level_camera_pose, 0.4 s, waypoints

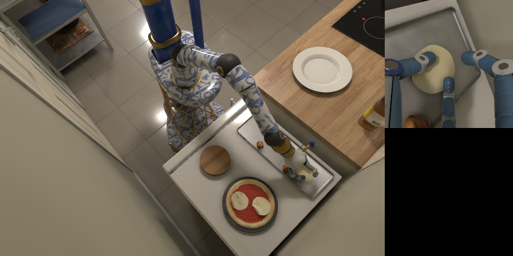R 371 1101 278, 63 67 -39, -27 -27 -92, 40, tips 0 -28 146, 24 14 147, -25 14 147. Base. Camera 1135, -10 90 42, 99 11 0
R593775319563567461473473408040t500500500i500500500m500500500 B500500500

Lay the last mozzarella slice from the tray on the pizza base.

R593779319564567462472474408041t500499500
